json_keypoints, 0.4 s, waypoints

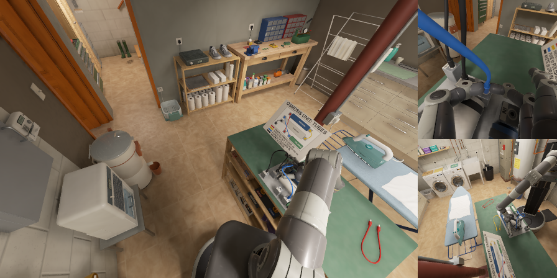R 670 -120 79, 38 79 -48, 91 -42 3, 7, tips 0 -17 156, 30 95 176, 0 13 158, -30 101 174. Base. Camera 10 182 998, 61 21 -76, 33 -95 0
{"arm": {"points": [623.6, -215.3, 136.3, 657.5, -114.8, 78.7, 681.6, -125.9, 79.5], "thumb": [0.0, -17.1, 156.5], "index": [30.3, 94.9, 176.2], "middle": [0.0, 12.8, 158.2], "ring": [-30.3, 101.4, 174.3]}, "base": [0.0, 0.0, 0.000]}

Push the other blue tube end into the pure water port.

{"arm": {"points": [620.4, -220.9, 138.4, 653.9, -120.1, 80.8, 678.6, -131.6, 81.5], "thumb": [0.0, -19.3, 156.5], "index": [30.3, 95.8, 176.2], "middle": [0.0, 13.8, 158.3], "ring": [-30.3, 102.4, 174.3]}, "base": [-0.2, 0.0, -0.001]}
